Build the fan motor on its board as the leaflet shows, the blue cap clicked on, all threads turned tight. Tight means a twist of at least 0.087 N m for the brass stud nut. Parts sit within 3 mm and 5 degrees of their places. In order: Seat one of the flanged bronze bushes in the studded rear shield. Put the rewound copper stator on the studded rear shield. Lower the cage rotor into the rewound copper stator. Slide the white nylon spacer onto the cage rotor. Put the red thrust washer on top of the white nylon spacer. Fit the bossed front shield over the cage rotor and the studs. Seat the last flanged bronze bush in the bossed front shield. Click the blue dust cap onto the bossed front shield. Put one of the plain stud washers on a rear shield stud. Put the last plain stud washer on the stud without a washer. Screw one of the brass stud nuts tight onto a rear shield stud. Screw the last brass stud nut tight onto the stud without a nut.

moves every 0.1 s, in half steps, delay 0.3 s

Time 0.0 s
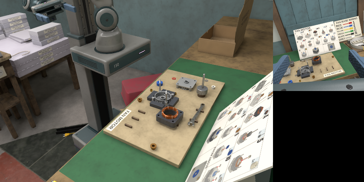C533 R425546460574507433433510427110e435473513

hold
R503502500
R508506501500494503500
R518514501499486506500
R531522505500478510500
R544532510499468513500
R557538518496456515500
R563546526493446517500
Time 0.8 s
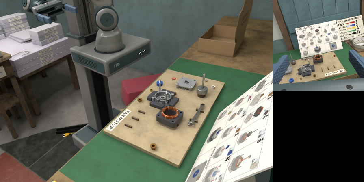C533 R427548461577508436436509424110e434473512

R564550537490438520500e476510480
R564554550484428519500e474512477
R556558560477418519500e473514470
R545560569470408517500e476516463
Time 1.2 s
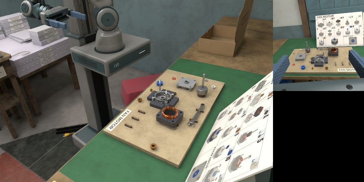C533 R438556464591516461461501408110e431475509

R527560572464400511500e476516460
R507562571456394505500e478518456
R487564561453388497500e480520453
R471566546450380489500e484522450
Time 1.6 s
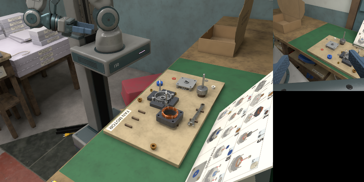C533 R451568476595527514519484403110e425477503

R458568521446374480500e487522448
R451570491447372472500e491522447
R455572459448370466500e493524446
R468570429452366461500e497524448
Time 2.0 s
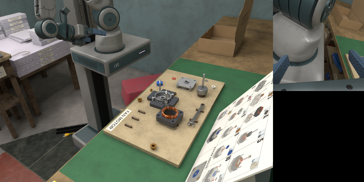C533 R449582489560541569579457457110e421482493

R488566402455366456500e500524448
R516560382460366455500e504526450
R545548371463368455500e508524453
R574536370465372459500e509522454
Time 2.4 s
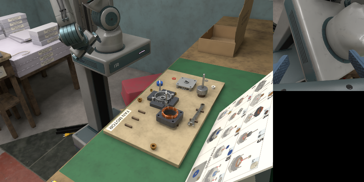C533 R441597482498564577560439552110e418487481

R599522374467376462500e508522457
R620510386467382465500e511522460
R631496402468390469500e511520465
R637484420470400472500e512520469
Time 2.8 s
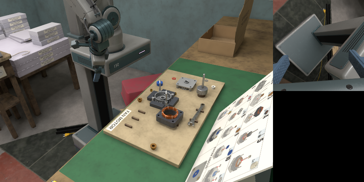C533 R449607456466587536469454583110e419493470

R635474437472410476500e510518473
R626468455473422480500e508516477
R609466470475434483500e507514480
R593468482478446486500e505512484
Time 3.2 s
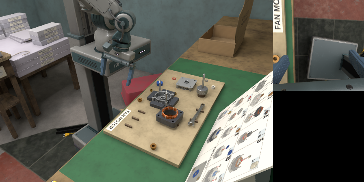C533 R476607434477597489409483537110e422497462

R573472489482458489500e503510488
R552478494487470492500e503508490
R530486498492484496500
R512494499498494497500
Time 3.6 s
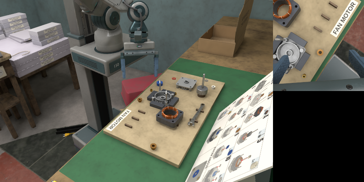C533 R500600427501594466401497489110e424501457

hold
R499500498500500500500
hold
R500502500500500500460
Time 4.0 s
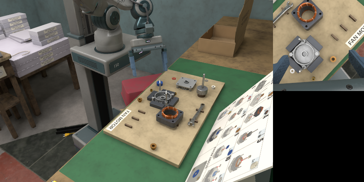C533 R508597426510592461403500475110e425501456

R496504501503500500460
R491510501508502501460
R487518502515502504460
R480528502519502506464
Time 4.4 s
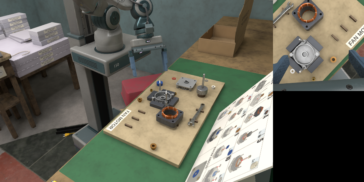C533 R508597426510592461403500475110e425502456

R474536504525502507500
R469542505530502508500
R466544505533502508500e479550471
R469546505530502508500e480554470
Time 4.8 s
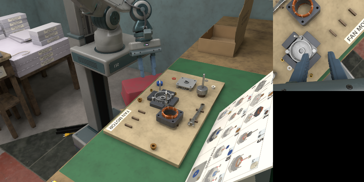C533 R505601426507595470403500475034e423505454

R475548506524502505500
R484550505515500504500
R492542503510500503500
R498532501
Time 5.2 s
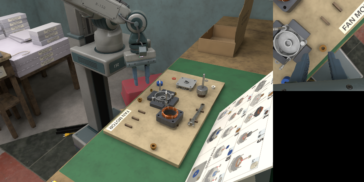C533 R499610427502600492403500477034e419514448

R500518500500502500500
hold
hold
hold
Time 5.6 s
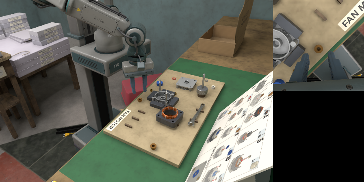C533 R497619428500600500403500477034e419521444

R500508500
R500518500
R500530500
R500534500e504524485
R500530500
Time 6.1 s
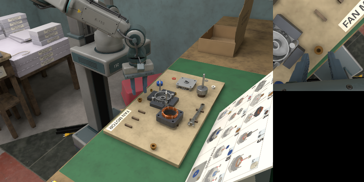C533 R497620428500600500402500478034e419521444

R500524500
hold
R500504500
hold
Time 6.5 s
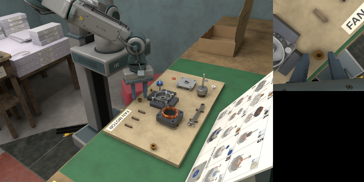C533 R497627428500600500402500478034e420525441

hold
R500500500500500500476
hold
hold
hold
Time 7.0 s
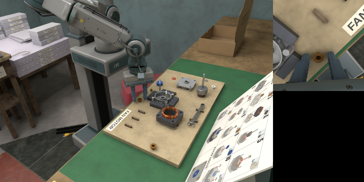C533 R496628428500600500402500478034e421526440

hold
hold
R500486500
R503472500
R517458500500498500500
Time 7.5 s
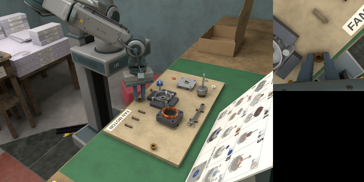C533 R496628428500600500402500478018e421526440

R536452501
R566458499500498500500e548490485
R589470500500498500500e569502472
R592484500e576508469
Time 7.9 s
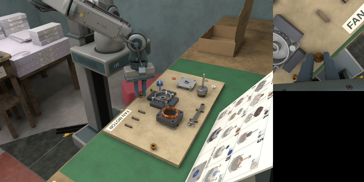C533 R499622428500600500403500477018e421523442

R577492501500498500500e566508475
R547506500
R520518500
R504514499
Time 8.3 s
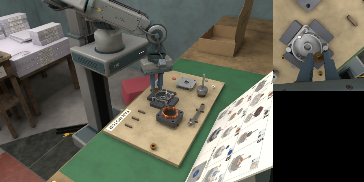C533 R516616428500600500403500476018e434522437

hold
R500500500
hold
R498502501
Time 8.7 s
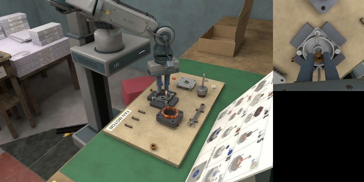C533 R520619428500600500403500475018e440524435

R498508501
R500514500
R501520502
R500522503501500502500
R500520503
R500518500
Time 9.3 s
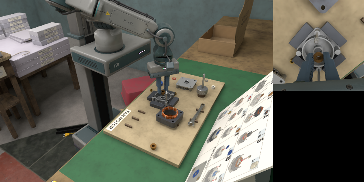C533 R520620428500600500403500475018e440525434

R500514500
R500510500
R500510500
hold
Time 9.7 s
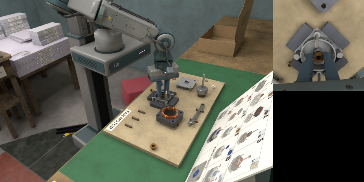C533 R520625428499600500403499475018e441527433

hold
R500510500500500500510
R500510500500500500507
hold
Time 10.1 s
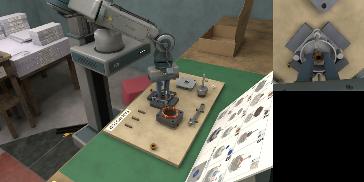C533 R520625428500600500403500476018e442527433

hold
R500492500
R500482500e495496504
R500480500
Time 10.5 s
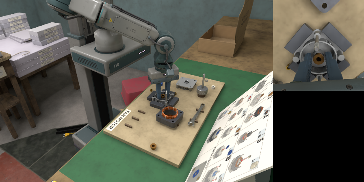C533 R520626428499600500403499476025e442527432

R500488500
hold
R500500500
R500500500501500502486
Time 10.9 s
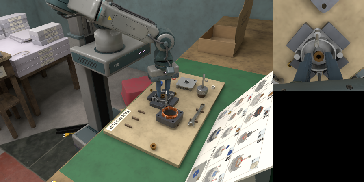C533 R520624428500600500403500475025e441527433

hold
R500500500500500500500
hold
hold
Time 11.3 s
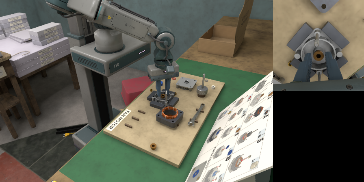C533 R520623428499600500403499475013e441526433

R500508500
R500516500
R500520500
R500524500
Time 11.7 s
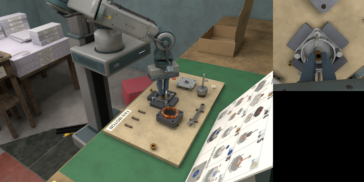C533 R520623428499600500403499475011e441526433

R500528500
R500532500
R498528501
hold
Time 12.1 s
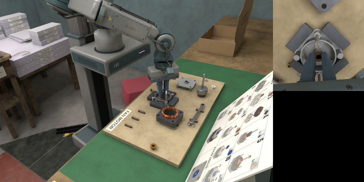C533 R520625428499600500403499475011e442527433

hold
R498512501
R497498500501502502500
R499486498501510502500e495494504
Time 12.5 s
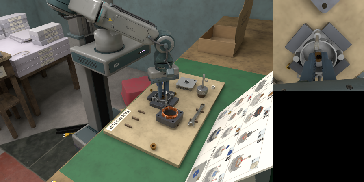C533 R520626428500600500403500475011e442527432

R499476496497520500500e495488506
R503474480492532499500
R506476461484544499540
R509480437476550500540
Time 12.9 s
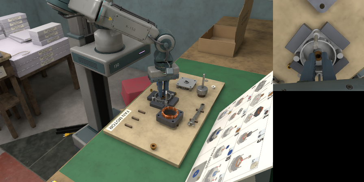C533 R520624428499600500402499480011e442527433

R511484420470550502540
R510486416466550505540e554478506
R508486415466550507526e563488501
R505488425469550512500e566496499
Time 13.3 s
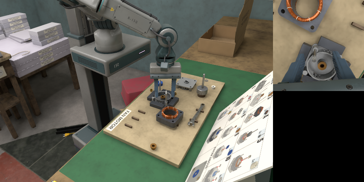C533 R521619418497599487401499512065e445520436

R503490436475548513500
R501492454483540510500
R500494470488528507500
R501498487
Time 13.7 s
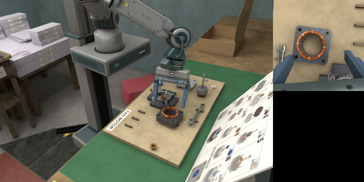C533 R523617402482593468412499547094e457517436

R502500496498504501500
hold
hold
R498512501
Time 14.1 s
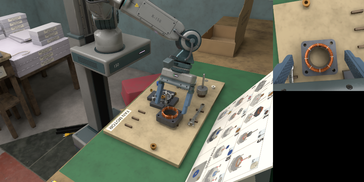C533 R523616396473590465421500561094e465518436

R498526501
R500542503
R501548502e508530484
R500544500e507530485
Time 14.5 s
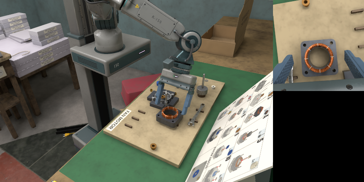C533 R523617396473590466421499561094e465519436

R500534500e506522491
R500518500e504512495
hold
R500500500
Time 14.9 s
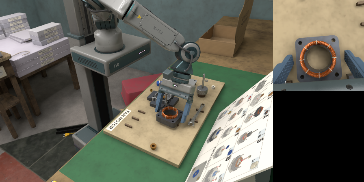C533 R523626396472590466421499561094e467524433

hold
hold
hold
R500500500498500501471
hold
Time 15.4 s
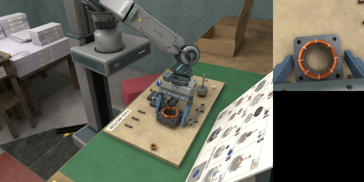C533 R523628396473590465421499561094e468526432

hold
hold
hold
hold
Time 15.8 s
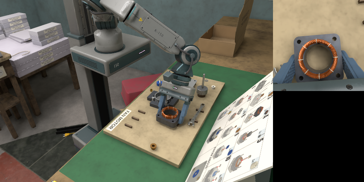C533 R523628396472589465421499561076e468526432

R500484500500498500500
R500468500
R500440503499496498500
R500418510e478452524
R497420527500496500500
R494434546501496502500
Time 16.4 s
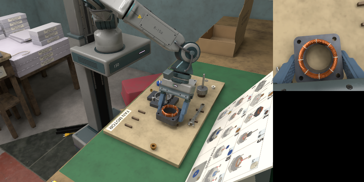C533 R523624396473590465420499560076e467524433

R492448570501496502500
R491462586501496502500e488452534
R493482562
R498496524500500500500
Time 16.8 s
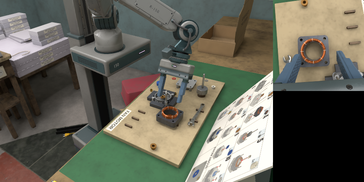C533 R523608403474590464418500558065e463513439

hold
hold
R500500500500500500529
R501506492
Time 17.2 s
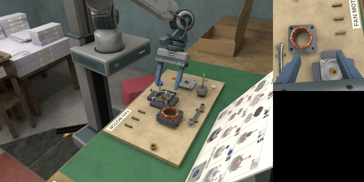C533 R522605414475590463418500557065e462506444

R502514479500502500500
R503524460
R505532449500504500500
R506534444500504500500
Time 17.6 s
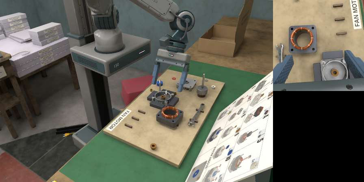C533 R522605412475589463418500557094e462506444

R507534445500504500500
R505526456e506536478
R503518470
R501508484
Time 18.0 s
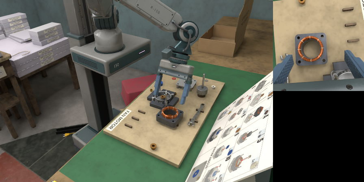C533 R523612402473590464419500559094e464513439

hold
hold
hold
R500512500500502500500
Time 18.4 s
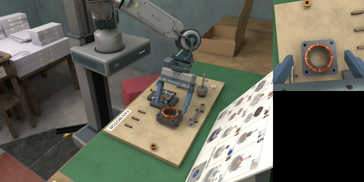C533 R523615396473590464420500560094e465518436

R500528503
R500542503
R500546500
R500544500
R500536500e502524489
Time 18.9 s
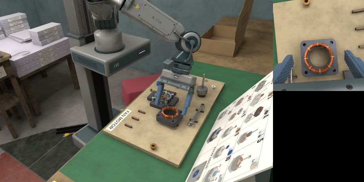C533 R523618397473590465420500560094e466520435

R500520500
hold
hold
hold
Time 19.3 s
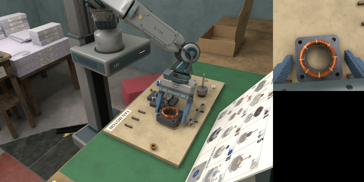C533 R523627397473589465420500560094e468525433

R500500500500500500471
hold
hold
hold
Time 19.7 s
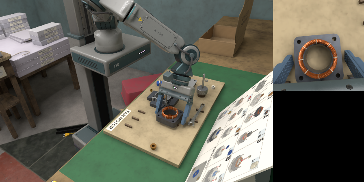C533 R523628396473589465420500560094e468525432

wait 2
R500484500
R500466500500498500500
R500440503499496498500
R501418512e480452524
R497414527498496501500
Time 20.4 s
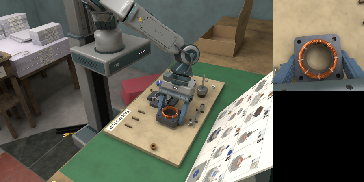C533 R523627397473590465420499560076e467525433

R496424545
R493442572500496500500
R492456587e488450534
R489474590498498501500
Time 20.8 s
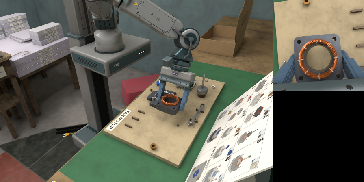C533 R523613399474590464419500558076e464516437

R490488579500498503500
R495504551501498502500
R498512524500498500500
R499512506
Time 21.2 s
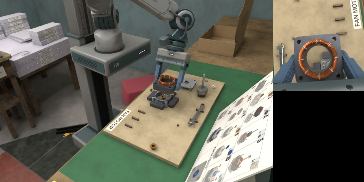C533 R521604415475590463417500556076e461505445

hold
hold
hold
R499500513
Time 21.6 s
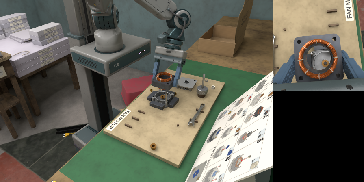C533 R521606422475589463417500555076e462503446

R499504526
R498512531
R497518527e508510494
R497520517
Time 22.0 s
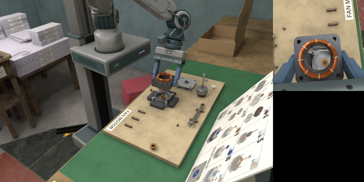C533 R521607424475590463417500555076e463503446

R500520507
R500524503
R501532502
R500542500
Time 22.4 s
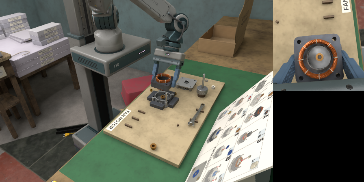C533 R520611428475589463417500555076e464505445

R501546502
R500538503e513532481
R500524503e507524485
R498510501e502512493
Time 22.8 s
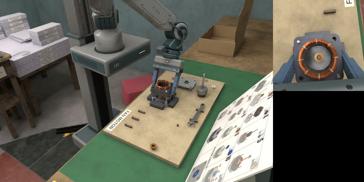C533 R520620428475589463417500555076e467509442

Re503500500
R500496500500500500500
hold
hold
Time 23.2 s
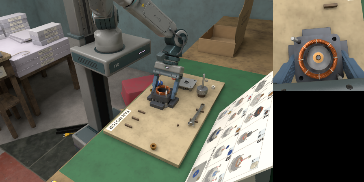C533 R520625428475589463417500555076e469514439

R500500500500500500510
R500500500500500500508
hold
hold
hold
